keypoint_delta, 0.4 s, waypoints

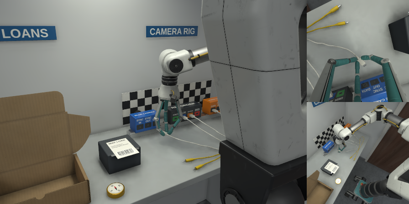R 58 419 834, -2 100 1, -93 -2 38, 11, tips 0 -9 200, 17 9 200, -7 2 200. Base. Camera 481, 0 33 94, 100 -1 0

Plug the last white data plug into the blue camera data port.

R494497543488500499515501501t500501500i486495496m513499496
